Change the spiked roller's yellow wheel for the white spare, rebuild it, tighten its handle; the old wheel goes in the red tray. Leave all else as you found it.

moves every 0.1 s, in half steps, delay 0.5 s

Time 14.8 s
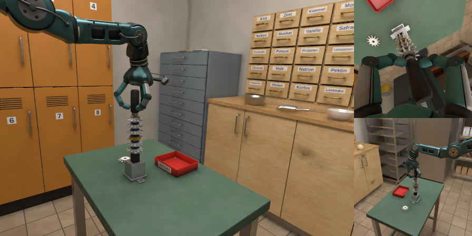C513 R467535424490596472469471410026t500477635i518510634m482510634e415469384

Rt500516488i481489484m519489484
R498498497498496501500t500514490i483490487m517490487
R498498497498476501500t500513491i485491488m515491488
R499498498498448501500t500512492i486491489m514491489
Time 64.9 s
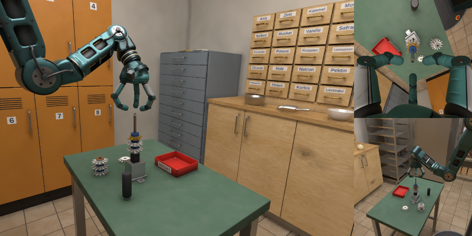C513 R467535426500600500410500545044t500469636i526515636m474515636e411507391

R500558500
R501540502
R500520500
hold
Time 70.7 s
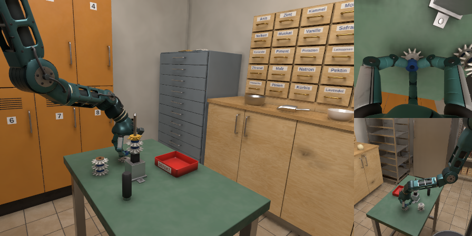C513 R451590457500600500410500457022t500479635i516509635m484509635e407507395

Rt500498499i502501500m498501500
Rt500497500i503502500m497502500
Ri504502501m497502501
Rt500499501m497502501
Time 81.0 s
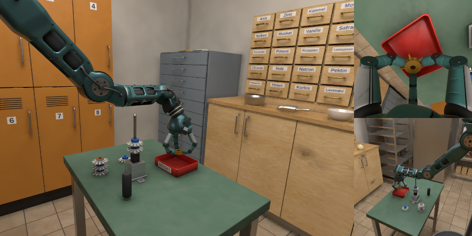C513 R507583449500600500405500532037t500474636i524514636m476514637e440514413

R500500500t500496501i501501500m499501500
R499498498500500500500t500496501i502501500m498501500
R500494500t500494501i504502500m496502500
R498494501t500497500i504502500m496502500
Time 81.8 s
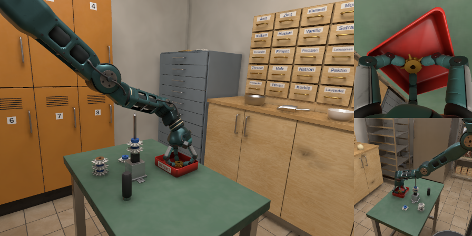C513 R507594449500600500405500531041t500471636i525514637m475514637e445509416

R502488499
R502472499t500499500
R499454498
R497444499
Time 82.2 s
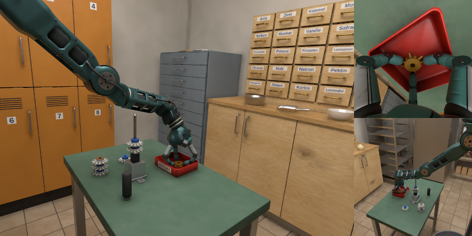C513 R507593449500600500405500531048t500468636i528516637m472516637e444510416

R498450501
R500462500
R500480500
hold
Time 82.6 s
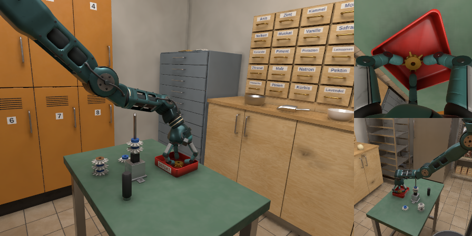C513 R508590449500600500405500531048t500468636i528516637m472516637e443511415

hold
R503498501
R503490501e503488501
R500476500e500476500
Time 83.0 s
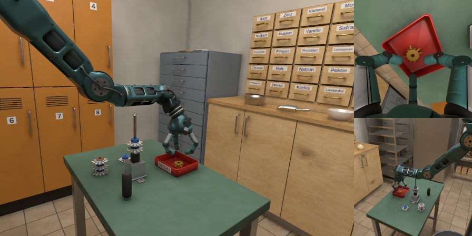C513 R507580449500600500405500531048t500467636i528516637m472516637e440514412

R500462500e499464498
R498450501e499460498
R500448500e499458498
R499454498e499458498
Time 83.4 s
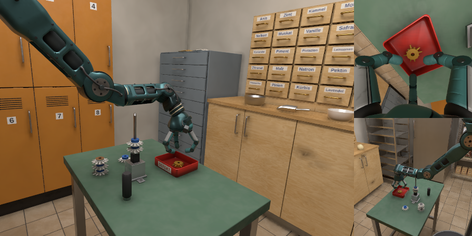C513 R507579449500600500405500531048t500467636i528516637m472516637e440514412

R499458498e500458500
R500458500e500458500
R500458500e500458500
R500460500e500456500
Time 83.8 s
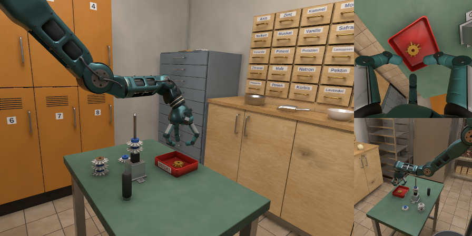C513 R507571449500600500405500531048t500467636i528516637m472516637e440508412

R500462500e500454500
R500470500e503456501
Re501474502
hold
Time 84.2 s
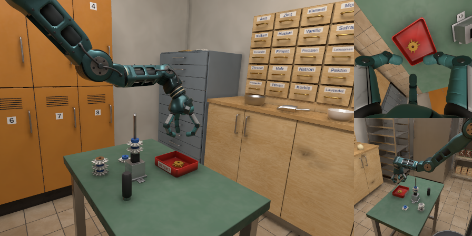C513 R507562449500600500405500531048t500467636i528516637m472516637e440499412

hold
hold
hold
R481506502
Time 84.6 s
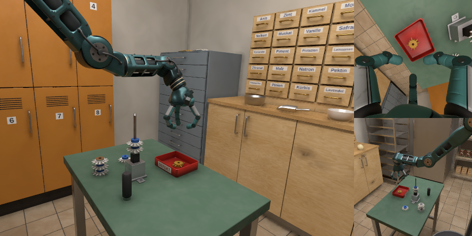C513 R507555449500600500405500531048t500467636i528516637m472516637e440490412

R460518505
R427534510500496500500
R403546514500490500500
R386556515500480500500
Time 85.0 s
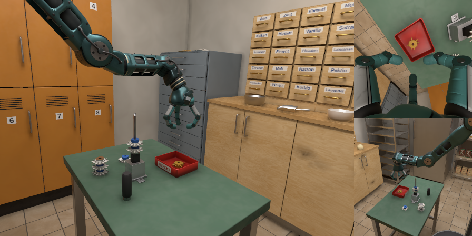C513 R507555449500600500405500531048t500467636i528516637m472516637e440489412

R380558518500468500500
R378560517501446502500
R380558518501428502500
R389554516500420500500
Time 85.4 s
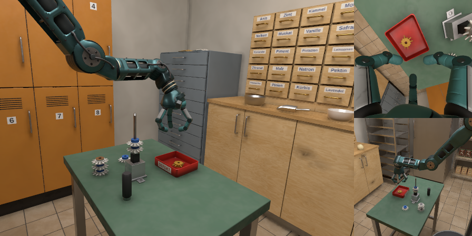C513 R497560450500600500404500530048t500467636i528516637m472516637e434493411

R401548515500426500500
R424538511501452502500
R449526508501478502500
R474514506
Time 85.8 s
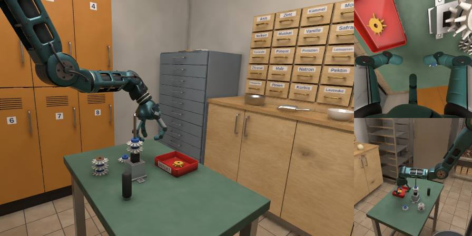C513 R472572454500600500400500500048t500467636i528516637m472516637e418503403

R489506501501498502500
hold
hold
hold
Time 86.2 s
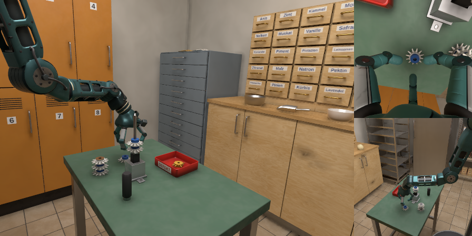C513 R454581457500600500409500458048t500467636i528516637m472516637e407508394

hold
hold
hold
R503514501
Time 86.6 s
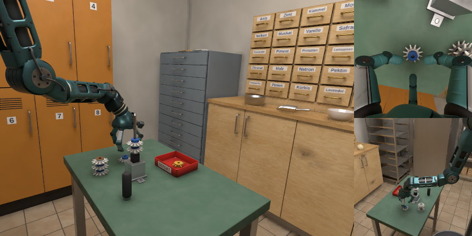C513 R451582457500600500410500457048t500467636i528516637m472516637e406508393

R503530501
R503548501
R500556500
R500550500
R500534500
R501516502
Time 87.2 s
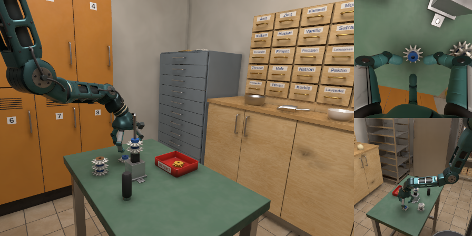C513 R451584457500600500410500457048t500467636i528516637m472516637e406508393

hold
R499500498
Rt500503500i498499500m502499500
Rt500502500i497498499m503498499
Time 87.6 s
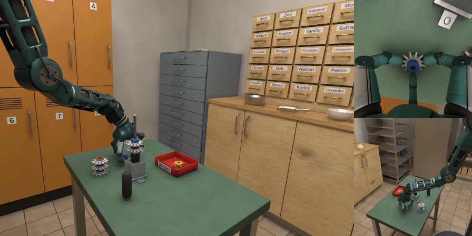C513 R452594457500600500410500457048t500467636i528516637m472516637e408507397

Rt500509496i487493493m513493493
Rt500503500i498499500m503499500
Rt500507497i490494495m510494495
R500500500t500508496i488493494m512493494
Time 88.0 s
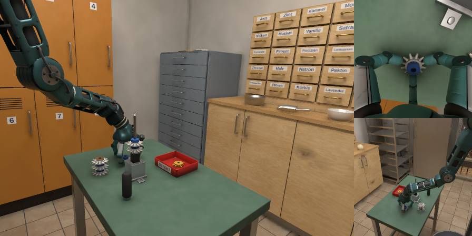C513 R452595457500600500410500457048t500467636i528516637m472516637e409506398

Rt500511494i484491491m515491491
Rt500517490i476486483m524486483
Rt500522486i472484477m528484477
Rt500522486i471483476m529483476
Rt500522486
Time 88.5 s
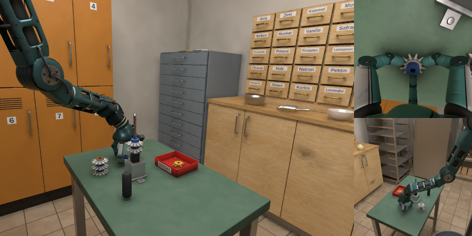C513 R452595457500600500410500457040t500471636i524514636m476514636e409506398

hold
hold
R500484500t500521486i472484477m528484477
R501464497t500520487i473484479m527484479
R503444492i474485480m526485480
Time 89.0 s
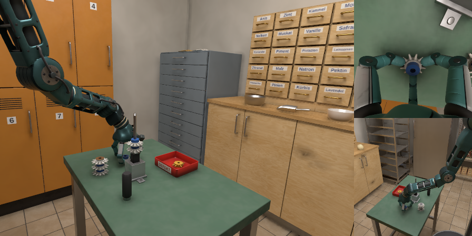C513 R452595457500600500410500457038t500473636i523514636m477514636e409506398

R508430483t500519488
R514410474499502498500i475486481m525486481
R519394465499506498500t500518489i476486482m524486482
R519384460500512500500i476486483m524486483
R520384458500520500500t500517490
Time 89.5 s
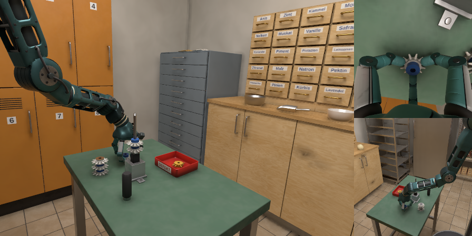C513 R452592457500600500410500457037t500473636i523514637m477514637e408507396

R521384455498528501500i477487483m523487483
R524386451498534501500
R527390448498542501500i478487484m522487484
R530396442498546501500t500516490
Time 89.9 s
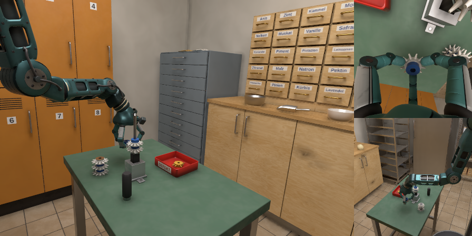C513 R454574452501600500409501458037t500473637i523513637m477513637e404509388

R533406438498542501500i478487485m522487485
R534422440498536501500t500516491
R530444451498524501500
R523466465
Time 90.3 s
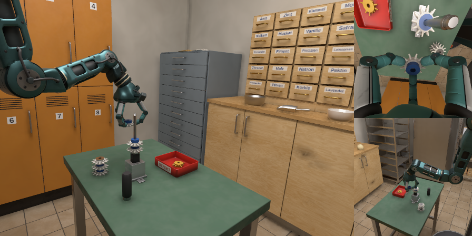C513 R458550443501600501403501475037t500473637i523513637m477513637e404509386

R513484481
Rt500515491i479488486m521488486
hold
R501500502i480488486m520488486
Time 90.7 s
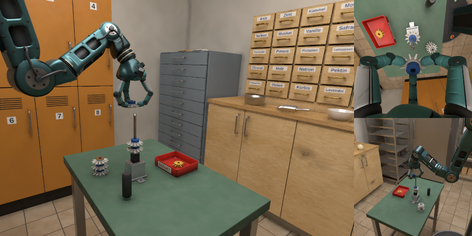C513 R464531431500600501400500504037t500473637i523513637m477513637e409508389

hold
hold
hold
R500518500502502499500
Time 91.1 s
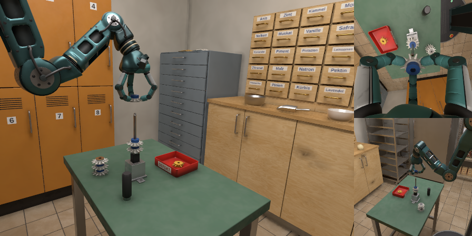C513 R467526425500600500400500508037t500473637i523513637m477513637e411508390

R501538502
R500550500
R500546500
R500540500
R500534500
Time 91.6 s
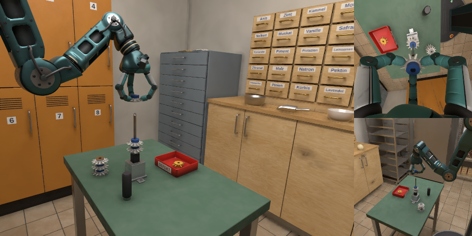C513 R468526426500600500400500508037t500473637i523513637m477513637e412508390

R500532500
R500536500
R501548502
R500562500
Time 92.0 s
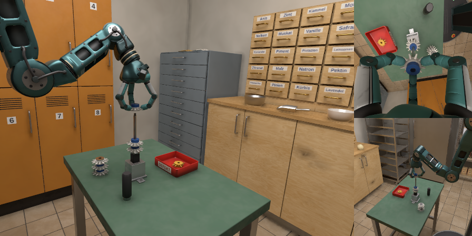C513 R468535426500600500400500509037t500473637i523513637m477513637e408509387

R500568500
R500564500
R500548500
R500530500t500514492i480489487m520489487
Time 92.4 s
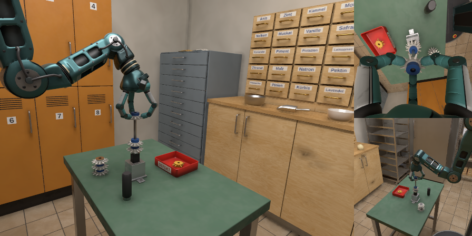C513 R468542426500600500400500509037t500473637i523513637m477513637e406509385

R500514500t500511494i485491491m515491491
Rt500504497i494496496m506496496
Rt500500499i500500499m500500499
Rt500499499i501501499m499501499
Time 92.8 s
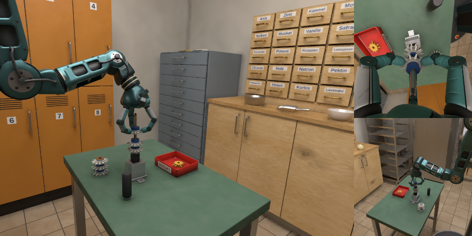C513 R468555426500600500400500509037t500473637i523513637m477513637e403509382

hold
Rt500497500i503501500m497501500
Ri503502500m497502500
Rt500496500i504502500m496502500
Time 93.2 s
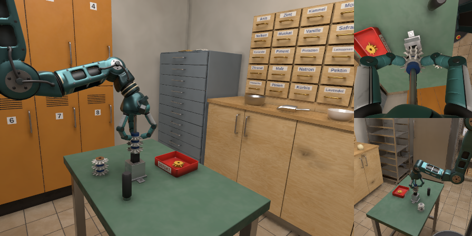C513 R468559426500600500400500509037t500473637i523513637m477513637e403510382

Rt500495501i505503501m495503501
Rt500498500i503502500m498501500
Rt500498502i502501502m498501502
R500498500t500500501
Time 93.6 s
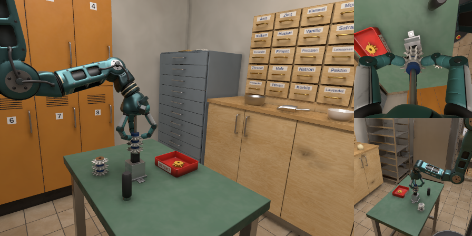C513 R468560426500600500400500509039t500472636i524514636m476514636e403510382

Ri500500501m500500501
hold
hold
R500482500
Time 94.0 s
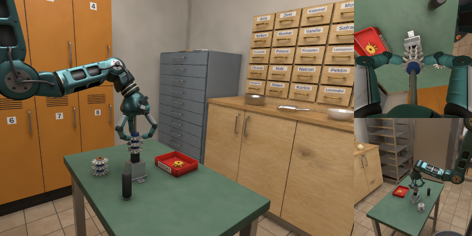C513 R468560426500600500400500509050t500467637i529517636m472516636e403510382

R500462500
R500440500
R500430500
R500424500
R500426500t500498503i502501504m498501504
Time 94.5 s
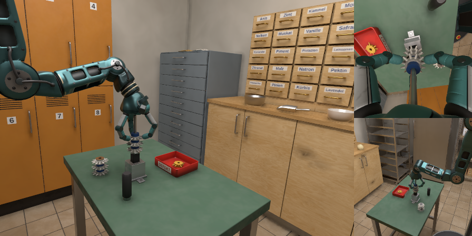C513 R468559426500600501400500509050t500467638i529517638m471517638e403510382

R499436498498502501500t500494508i505503509m494503509
R494452496498506501500t500494508
R476486487500522500500i503502505
R457522478501540502500
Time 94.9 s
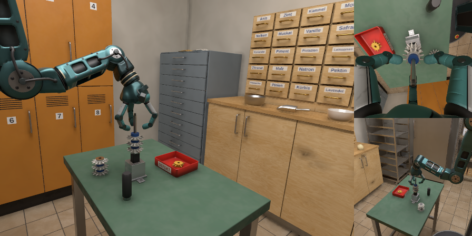C513 R468548426501600501400501509050t500467638i529517638m471517638e404509383

R435560479501548502500
R423584487500546500500
R418598503500534500500
R420600517500520500500t500499500
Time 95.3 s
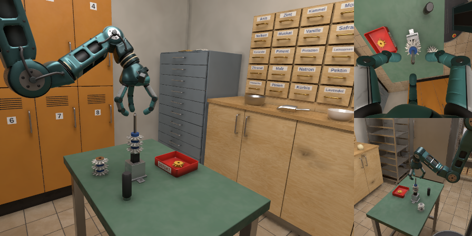C513 R467535426501600500401501511061t500462645i534520645m466520645e408509387

R428598529
R436592532
R451570527501498502500
R466546518
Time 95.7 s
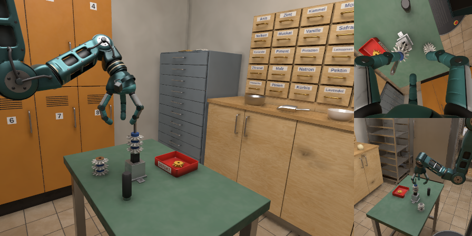C513 R455545422500600501408500540063t500461647i535520647m465520647e400510380

R485522509
hold
hold
hold
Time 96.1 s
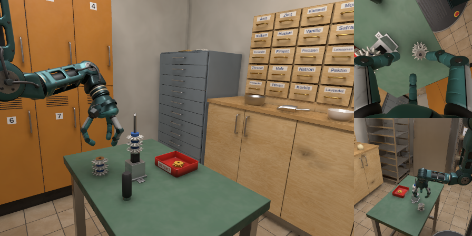C513 R440565427501600500412501548064t500460647i535520647m465520647e397510375

hold
hold
hold
R500512500
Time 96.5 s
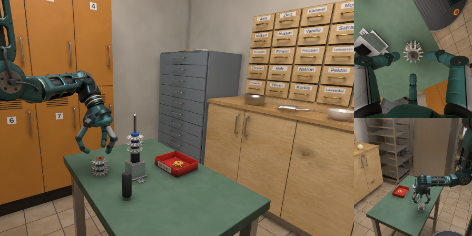C513 R435572429500600500412500547064t500460647i535520647m465520647e397510376

R499530498
R499550498
R499564498
R500568500
R500564500
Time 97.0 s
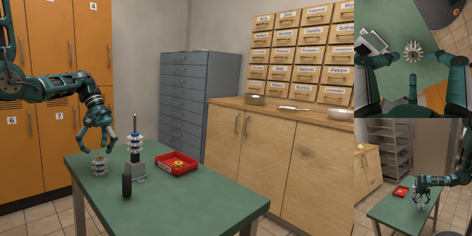C513 R436572429500600500412500547064t500460647i535520647m465520647e397510376

R500550500
R500536500t500502498i497499497m502499497
R500520500500498500500t500504499i496498499m504498499
R499512498t500511497i487493496m513493496
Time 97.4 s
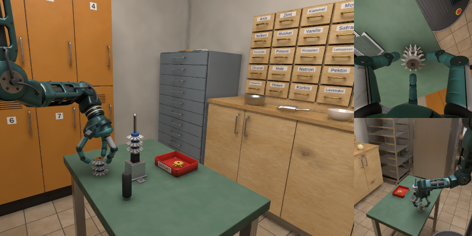C513 R435583429500600500412500547064t500460647i535520647m465520647e397510376

R500508500500500500500t500502497i497498495m503498495
R500508500t500504497i497498499m503498499
R500508500t500508496i489494494m511494494
R500508500t500520490i476486485m524486485
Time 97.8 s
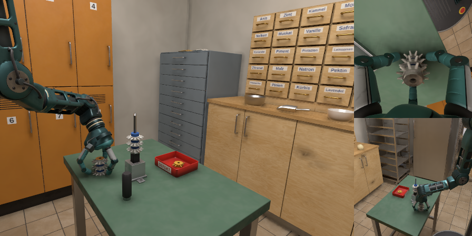C513 R435593429500600500412500547061t500461646i533519645m467519645e398510380

Rt500524485i470483476m530483476
Rt500518487i476486475m524486475
Rt500516486i478487479m522487479
Rt500513489i482490484m518490484
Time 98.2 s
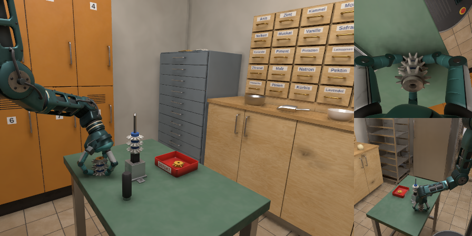C513 R435594429500600500412500547047t500467642i527516642m473516642e399510380

Rt500512491i483490487m517490487
Rt500508495i489493493m511493493
R500500500500498500500t500504498i495497498m505497498
Rt500502499i498499499m502499499
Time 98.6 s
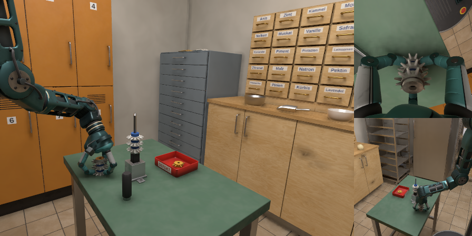C513 R435595429500600500412500547035t500475638i522513638m478513638e399510381

hold
hold
R500484500t500505497i494496496m507496496
R500464500t500509495i489494493m511494493
